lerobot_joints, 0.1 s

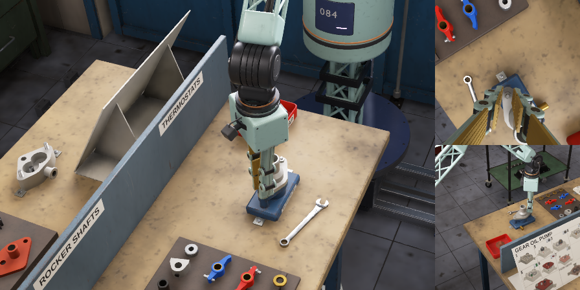R joints -7 52 82 0 45 -134, 930 113 98, 0 0 -100, -63 -78 0, 20. Torso joints 165. Camera 1946 618 1296, -63 -38 -68, -44 89 -9
{"j1.pos": -7.2, "j2.pos": 52.2, "j3.pos": 82.5, "j4.pos": -0.1, "j5.pos": 45.4, "j6.pos": -133.8, "grip.pos": 12, "t1.pos": 164.5}

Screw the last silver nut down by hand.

{"j1.pos": -7.2, "j2.pos": 52.2, "j3.pos": 82.5, "j4.pos": -0.1, "j5.pos": 45.3, "j6.pos": -133.9, "grip.pos": 5, "t1.pos": 164.5}
